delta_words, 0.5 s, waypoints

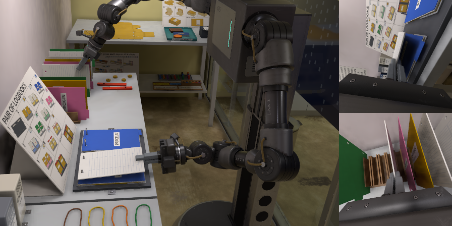R -387 622 1640, -56 82 -7, -13 0 99, 3. L -67 714 1044, -99 9 -15, 9 100 1, 2. Base. Camera 1616, 2 46 89, 100 -5 0

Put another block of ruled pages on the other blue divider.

R right 0 close 2 L down 10 tipaway 0 close 2 B500500500
